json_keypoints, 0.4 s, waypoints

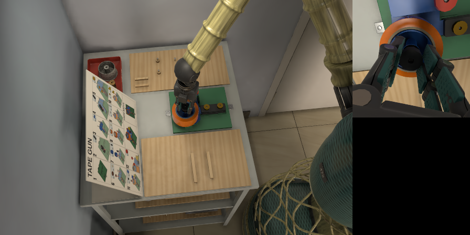R 610 -346 113, 1 1 -100, -92 39 -1, 31. Base. Camera 682 320 1286, -2 -46 -89, -100 7 -1
{"arm": {"points": [609.1, -347.2, 233.4, 633.6, -356.1, 113.5, 587.2, -336.3, 113.2]}, "base": [0.0, 0.0, 0.000]}

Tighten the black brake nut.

{"arm": {"points": [609.8, -345.9, 232.0, 616.2, -365.7, 112.0, 604.4, -325.9, 112.0]}, "base": [0.0, 0.1, 0.000]}
